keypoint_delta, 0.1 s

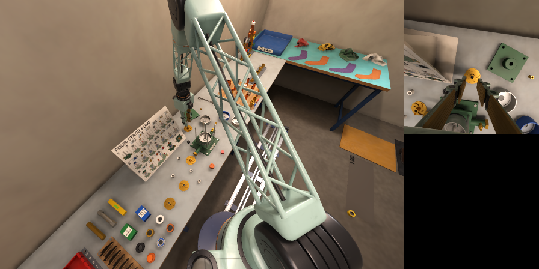R -115 865 735, 1 100 -2, 54 1 84, 36. Base. Head -2 55. Camera 1761, 0 82 58, 100 0 0

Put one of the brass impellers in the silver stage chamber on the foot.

R500519499498501504498499504 B500500500
